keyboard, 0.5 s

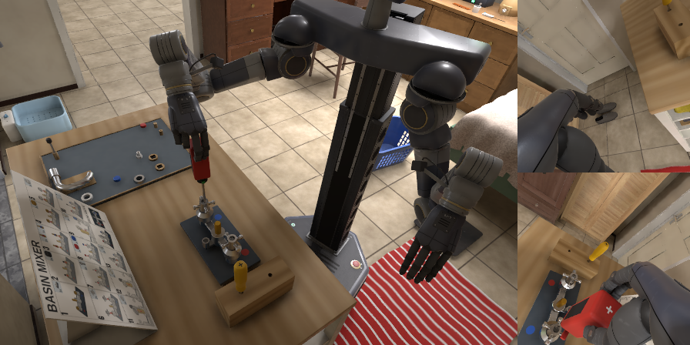R -125 546 638, 0 100 -1, 40 -1 -92, 35, tips 20 20 124, 22 71 126, 4 69 125, -10 43 56, -22 42 51. L 392 677 442, 0 100 0, 62 0 78, 96, tips 15 12 123, 21 -106 124, 4 -106 125, -13 -107 122, -28 -104 102. Base. Camera 1693, 3 70 72, 100 -4 0

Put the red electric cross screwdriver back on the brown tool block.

R> s1 q4 x15 thumb -2 -1 1 middle 0 1 1
